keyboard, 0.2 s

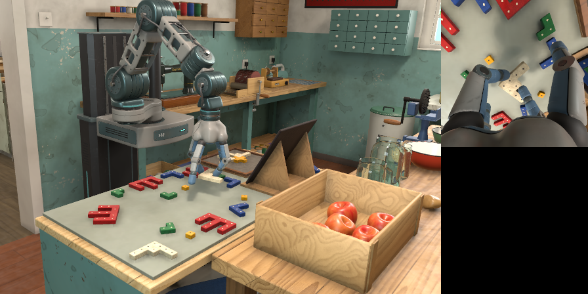R -22 427 1207, 0 100 0, 89 0 -46, 32, tips 0 -26 157, 97 0 156, 0 25 157, -97 0 156. Base. Camera 507, 1 28 96, 100 -3 0

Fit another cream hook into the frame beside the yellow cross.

> d21 w41 e2 x15
